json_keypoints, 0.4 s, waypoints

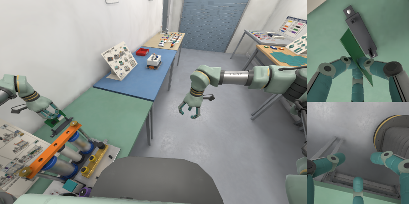R 487 -176 1025, 0 0 -100, -89 45 0, 47, tips 0 -31 146, 28 16 146, -27 16 146. L 448 636 985, 0 0 -100, 26 97 0, 0, tips 0 9 146, 6 -3 146, -5 -3 146. Base. Camera 107 7 1493, 70 4 -72, 5 -100 0
{"right": {"points": [487.0, -175.5, 1145.5, 517.1, -191.0, 1025.6, 457.4, -160.6, 1025.4], "thumb": [0.0, -31.3, 146.3], "index": [27.6, 15.8, 146.2], "middle": [-26.8, 16.2, 146.3]}, "left": {"points": [448.4, 635.6, 1104.8, 451.0, 645.3, 984.8, 445.8, 626.0, 984.8], "thumb": [0.0, 9.2, 145.9], "index": [5.5, -3.0, 145.6], "middle": [-4.7, -3.0, 146.3]}, "base": [0.0, 0.0, 0.000]}

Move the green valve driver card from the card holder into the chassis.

{"right": {"points": [487.0, -175.8, 1145.4, 517.1, -191.3, 1025.5, 457.3, -160.9, 1025.4], "thumb": [0.0, -31.0, 146.6], "index": [27.9, 15.6, 146.3], "middle": [-26.3, 16.7, 146.3]}, "left": {"points": [461.6, 537.3, 1120.3, 467.9, 557.2, 1000.4, 455.0, 518.1, 1000.3], "thumb": [0.0, -11.0, 133.6], "index": [-18.6, 11.0, 126.2], "middle": [20.6, 12.2, 124.7]}, "base": [0.1, 0.0, 0.000]}
